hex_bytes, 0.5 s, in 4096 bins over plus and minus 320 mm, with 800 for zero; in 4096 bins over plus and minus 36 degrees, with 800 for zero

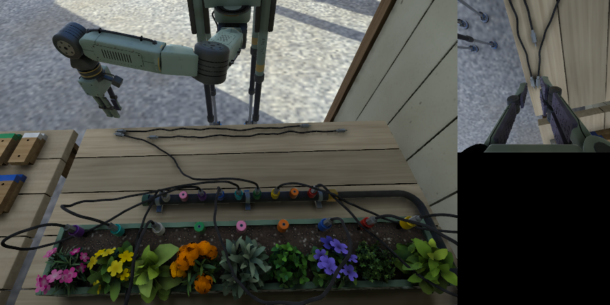R -410 581 574, 2 100 -3, -21 -2 -98, 24. Base. Camera 716, -2 83 55, 100 2 0

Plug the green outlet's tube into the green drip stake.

7A585086C84F7DF81ECCE800800800
